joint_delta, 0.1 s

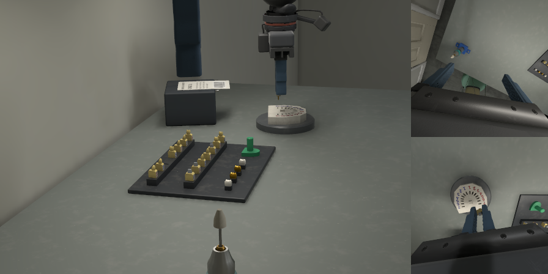R joints -6 101 -5 108 98 -77 20, 602 -670 91, -1 0 -100, 6 100 0, 13. L joints 108 33 -90 97 -74 97 -115, 773 72 319, 0 0 -100, 0 -100 0, 110. Torso joints 606. Base. Camera 762 698 437, 0 -95 -31, -100 1 -4

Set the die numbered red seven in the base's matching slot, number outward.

R489494501500492508506487 L500500500500500500500500 B500500500
